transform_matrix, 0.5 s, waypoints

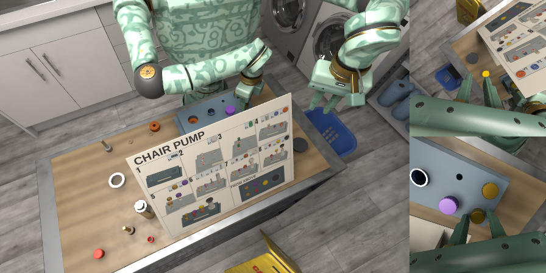R 361 66 81, 0 0 -100, -74 67 0, 37. L 541 185 256, 0 -1 -100, -55 -84 1, 24. Base. Camera 817 -162 729, -48 8 -87, 22 98 -3
right matrix: -0.672 -0.740 0.000 0.361 -0.740 0.672 -0.002 0.066 0.001 -0.001 -1.000 0.081; gripper: 0.037
left matrix: 0.835 -0.550 -0.001 0.541 -0.550 -0.835 -0.006 0.185 0.003 0.006 -1.000 0.256; gripper: 0.024
base: 0.000 0.000 0.000

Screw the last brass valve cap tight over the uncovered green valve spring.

right matrix: 0.260 -0.966 0.004 0.361 -0.966 -0.260 0.002 0.067 -0.001 -0.005 -1.000 0.080
left matrix: 0.835 -0.550 -0.001 0.540 -0.550 -0.835 -0.006 0.185 0.003 0.006 -1.000 0.255
